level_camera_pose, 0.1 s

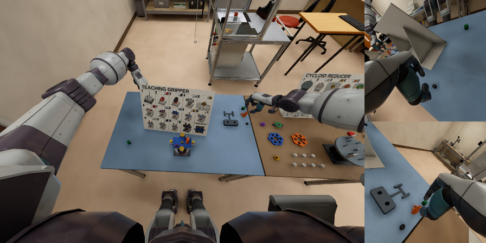R 450 660 479, -4 100 6, -38 -7 92, 13, tips 22 35 153, 23 82 155, 9 54 93. L -277 677 628, 1 100 0, -73 1 68, 13, tips 24 -35 133, 26 -82 135, 9 -54 93. Base. Head 0 60. Camera 748, 0 87 50, 100 0 0
R612665370496600506462493592013t500500500i500500500m500500500 L431669407501600500427501568013t500500500i500500500m500500500 B500500500 E500500

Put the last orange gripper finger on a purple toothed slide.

R612667369497600506463493592013m499500500 Lt500501500m500499500
